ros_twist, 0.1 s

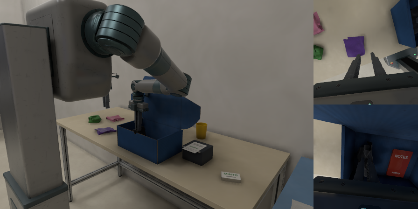R 508 188 102, 0 3 -100, -1 -100 -3, 9. L 474 466 202, 0 -1 -100, -25 -97 1, 36. Base. Camera -291 -709 528, 71 66 -23, 68 -73 0

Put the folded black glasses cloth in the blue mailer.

right_twist: {linear: {x: -0.002, y: -0.085, z: -0.075}, angular: {x: 0.20, y: -0.01, z: 0.00}}
right_gripper: {position: 0.006}
left_twist: {linear: {x: 0.000, y: 0.000, z: 0.000}, angular: {x: 0.00, y: 0.00, z: 0.00}}
left_gripper: {position: 0.036}
cmd_vel: {linear: {x: 0.000, y: 0.000}, angular: {z: 0.00}}
